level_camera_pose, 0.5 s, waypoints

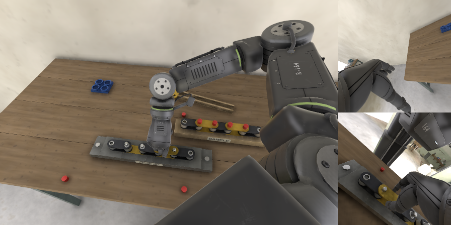R -10 465 224, 2 100 -1, -12 0 -99, 15, tips 13 19 105, 12 55 106, 6 38 53, -8 35 47, -18 34 43. L -566 220 62, 0 100 0, 54 0 -84, 81, tips 13 10 103, 18 -89 104, 3 -90 105, -11 -90 102, -24 -88 86. Base. Head -33 51. Camera 522, 0 78 62, 100 0 0
R497616306502600499488500401015t500500500i500500500m500500500r500500500l500500500 L359555265500600500554500416081t500500500i500500500m500500500r500500500l500500500 B500500500 E500500

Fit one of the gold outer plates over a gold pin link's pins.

R497616306502600499488500401024t500493500i500509500m500500501r500499501
